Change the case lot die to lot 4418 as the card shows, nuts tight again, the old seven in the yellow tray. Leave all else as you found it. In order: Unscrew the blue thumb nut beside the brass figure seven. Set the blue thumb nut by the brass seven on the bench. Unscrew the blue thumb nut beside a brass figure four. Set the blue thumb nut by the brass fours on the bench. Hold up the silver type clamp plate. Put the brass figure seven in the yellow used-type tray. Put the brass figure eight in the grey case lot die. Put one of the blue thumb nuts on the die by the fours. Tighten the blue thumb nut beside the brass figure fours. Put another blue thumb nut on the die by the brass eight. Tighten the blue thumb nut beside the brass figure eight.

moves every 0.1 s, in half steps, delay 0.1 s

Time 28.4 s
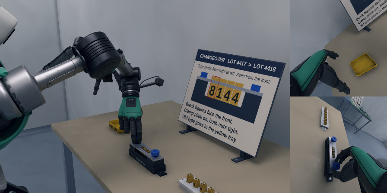C515 R488609522501600500500500400025t515526624i524566625m506567625r490540566l479540559e468530472 L459586600500600499412500453096t515512623i523394624m506394625r490460566l479461560e366582603

R500500498500490500500t500499500i499500500m500495500
R500500500500482500500t501510497i499495498m500496498r500500499e494486499
R500500500500466500500t502521493i498491497m500492496r500500497l500500497
R500502498500430500500t501522493i499490497
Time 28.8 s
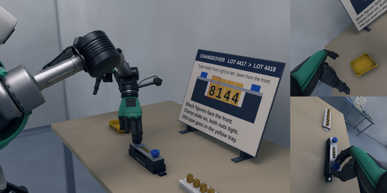C515 R488609521500600500508500400021t516528624i523564625m506563626r490540566l479540559e467529472 L459586600500600500412500453096t515512623i523394624m506394625r490460566l479461560e366583603

R501502496498394500500t501519494r500500497e521486445
R501500496498376500500t501521493i499490497m499491496r500500497l501500498
R501502496500372500500t502524492i498489497m499490496r500500497l501501498
R499502496500372500500t502526490i498488496m499489495r500500497l500501498
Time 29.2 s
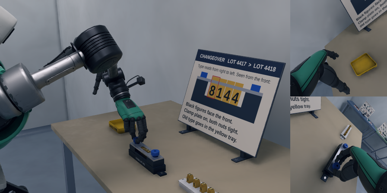C515 R489609522500600500565500424019t516529624i524563625m506563625r490540562l479540556e470525464 L459586601500600499412500453096t515512623i523394624m506394625r490460566l479461560e366582603

R499502496500372500500t502528490i498487496r500500497l500500498
R499502498500372500500t502527490l500500498
R497502497500372500500r500501498l500501498e517520377
R496502499500374500500e516544370
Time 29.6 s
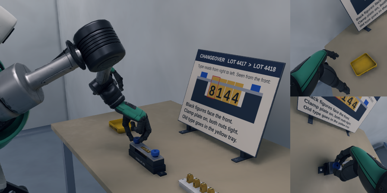C515 R489609521500600499600500503018t516530624i524563625m505563625r491540559l479540553e473522444 L459586601500600499412500453096t515512623i523394624m506394625r490460566l479461560e366582603

R496500499502378500500
R498500500502392500500t501525491i497485495m500487495r499501499l500501499
R498500500502410500500
R498500500502422500500
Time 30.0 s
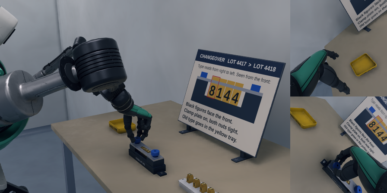C515 R489609521500600499566501576018t515531624i524564625m505564625r490541557l478542552e474529423 L460586600500600499412499453096t515512623i523394624m506394625r490460566l479461560e366582603

R498500500502426500500t503525490r500501499
R500498500502428500500
R500498500500430498500
R500498500500428498500
